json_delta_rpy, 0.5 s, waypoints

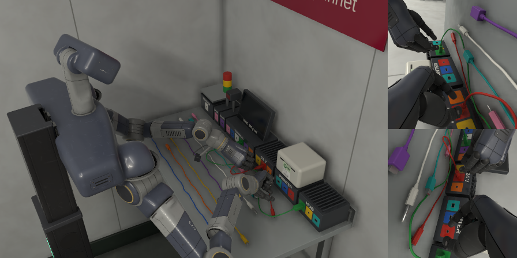R 553 -227 76, 60 -36 -71, 52 85 1, 9, tips 14 30 124, 16 64 126, 6 43 74, -10 41 66, -22 39 59. L 598 -48 68, 73 -6 -68, 9 100 0, 5, tips 15 -32 124, 15 -62 125, 7 -44 74, -10 -40 66, -21 -40 59. Base. Camera -183 -990 1091, 41 71 -57, 85 -53 -5

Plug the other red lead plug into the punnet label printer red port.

{"right": {"position": {"x": 3.6, "y": 0.0, "z": -2.2}, "rotation": {"roll": -0.3, "pitch": -0.6, "yaw": -35.4}, "thumb": {"thumb_x": 0.0, "thumb_y": 0.8, "thumb_z": 0.1}, "index": {"index_x": -0.3, "index_y": 0.4, "index_z": 0.2}, "middle": {"middle_x": 0.0, "middle_y": 0.1, "middle_z": -0.8}, "ring": {"ring_x": 0.0, "ring_y": 0.0, "ring_z": 0.1}, "little": {"little_x": 0.6, "little_y": -0.5, "little_z": 0.3}}, "left": {"position": {"x": -6.1, "y": 46.8, "z": 12.2}, "grip": 0.04, "thumb": {"thumb_x": 0.0, "thumb_y": -0.2, "thumb_z": 0.2}, "index": {"index_x": 0.2, "index_y": -0.1, "index_z": 0.2}, "middle": {"middle_x": 0.0, "middle_y": -0.1, "middle_z": -0.6}, "ring": {"ring_x": 0.0, "ring_y": -0.2, "ring_z": -0.5}, "little": {"little_x": 0.6, "little_y": 0.5, "little_z": 0.3}}}
